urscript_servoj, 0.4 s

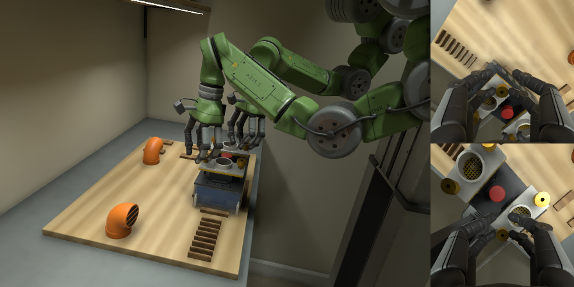R joints -29 -63 83 89 139 124 -149, 319 -48 159, 11 12 -99, 72 -69 -1, 19, tips 18 -17 146, 18 18 147, -18 19 146, -18 -19 147. L joints -23 -28 67 77 56 -149 -146, 415 75 158, 7 6 -100, 66 -75 0, 33, tips 19 25 147, 18 -24 147, -18 -19 145, -18 19 144. Torso joints 830. Base. Camera 277 735 473, 14 -91 -39, -98 -19 10
servoj([-0.5147, -1.0979, 1.4484, 1.5463, 2.4345, 2.1714, -2.6068]) # right
rq_move(217) # right
set_thumb([0.018, -0.017, 0.146]) # right
set_index([0.018, 0.018, 0.147]) # right
set_middle([-0.018, 0.019, 0.146]) # right
set_ring([-0.018, -0.019, 0.147]) # right
servoj([-0.4061, -0.4874, 1.1627, 1.3440, 0.9855, -2.6074, -2.5462]) # left
rq_move(189) # left
set_thumb([0.019, 0.025, 0.147]) # left
set_index([0.018, -0.024, 0.147]) # left
set_middle([-0.018, -0.019, 0.145]) # left
set_ring([-0.018, 0.019, 0.144]) # left
set_torso([0.830])
set_base([0.000, 0.000, 0.0000])

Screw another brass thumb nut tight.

servoj([-0.5276, -1.0874, 1.4207, 1.5736, 2.4105, 2.1681, -2.4723]) # right
rq_move(255) # right
set_thumb([0.018, -0.006, 0.142]) # right
set_index([0.018, 0.002, 0.140]) # right
set_middle([-0.018, 0.003, 0.141]) # right
set_ring([-0.018, -0.001, 0.140]) # right
servoj([-0.3632, -0.5621, 1.2904, 1.2537, 1.0107, -2.5679, -2.2089]) # left
rq_move(188) # left
set_index([0.018, -0.025, 0.147]) # left
set_middle([-0.018, -0.022, 0.146]) # left
set_ring([-0.018, 0.024, 0.146]) # left
set_base([0.000, 0.000, -0.0001])
